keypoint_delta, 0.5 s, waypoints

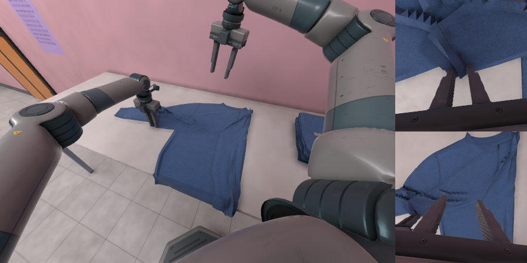R 98 238 595, -10 99 13, 81 15 -56, 60. L -253 526 565, 1 100 3, 93 1 -38, 25. Base. Head -24 46. Camera 1341, 0 72 69, 100 0 0

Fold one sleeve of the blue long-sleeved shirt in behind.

R500500500 L509501496484500506520501492 B500500500
